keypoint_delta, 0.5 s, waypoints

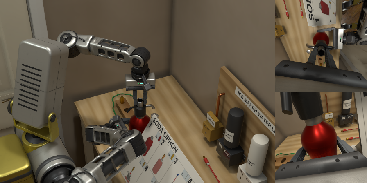R 3 1323 1358, 89 24 39, 40 0 -92, 92. L 2 1174 1358, 0 100 0, -100 0 -7, 26. Base. Camera 1450, 0 64 77, 100 1 0

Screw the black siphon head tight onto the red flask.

R500500500504500491496500509 L500500500527500539473500461 B500500500
